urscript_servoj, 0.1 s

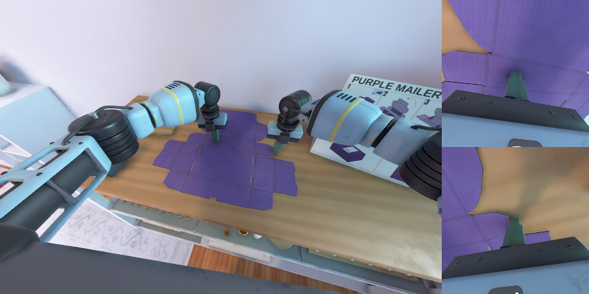R joints 115 22 -95 66 -92 82 -130, 627 -163 17, 0 -1 -100, -10 -99 1, 0. L joints 110 10 -86 47 88 -82 31, 657 91 15, -2 -13 -99, -10 -99 13, 0. Torso joints 371. Base. Head 8 48. Camera 204 10 471, 66 9 -74, 13 -99 0
servoj([1.9998, 0.3885, -1.6636, 1.1508, -1.5985, 1.4270, -2.2719]) # right
rq_move(255) # right
servoj([1.9222, 0.1760, -1.4935, 0.8276, 1.5368, -1.4281, 0.5405]) # left
rq_move(255) # left
set_torso([0.371])
set_base([0.000, 0.000, 0.0000])
set_head([0.1317, 0.8389])

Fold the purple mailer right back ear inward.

servoj([2.0254, 0.3773, -1.6490, 1.1508, -1.5813, 1.4511, -2.2653]) # right
servoj([1.9161, 0.1722, -1.4940, 0.8195, 1.5381, -1.4231, 0.5349]) # left
set_base([0.000, 0.000, -0.0002])
